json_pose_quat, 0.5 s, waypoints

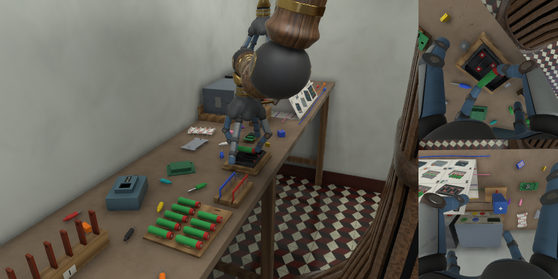R 517 -542 281, 0 0 -100, 71 71 0, 121, tips 0 -70 179, 146 0 158, 0 70 179, -146 0 158. L 418 -105 67, 0 0 -100, -100 -1 0, 60, tips 0 40 178, 116 0 177, 0 -39 178, -121 0 176. Base. Camera 34 820 513, 46 -80 -39, -88 -47 -5
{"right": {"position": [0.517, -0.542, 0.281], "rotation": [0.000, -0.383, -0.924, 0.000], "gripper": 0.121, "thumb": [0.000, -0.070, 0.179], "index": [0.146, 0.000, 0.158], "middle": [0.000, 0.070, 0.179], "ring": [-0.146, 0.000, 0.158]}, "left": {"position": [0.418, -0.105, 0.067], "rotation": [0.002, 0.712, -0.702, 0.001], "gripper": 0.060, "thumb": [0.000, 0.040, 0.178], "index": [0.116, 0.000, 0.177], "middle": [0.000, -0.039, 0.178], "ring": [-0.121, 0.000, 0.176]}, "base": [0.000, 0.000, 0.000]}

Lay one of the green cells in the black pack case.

{"right": {"rotation": [0.000, -0.383, -0.924, 0.001], "middle": [0.000, 0.071, 0.179]}, "left": {"position": [0.416, -0.107, 0.050], "gripper": 0.045, "thumb": [0.000, 0.033, 0.176], "middle": [0.000, -0.030, 0.175], "ring": [-0.120, 0.000, 0.176]}}
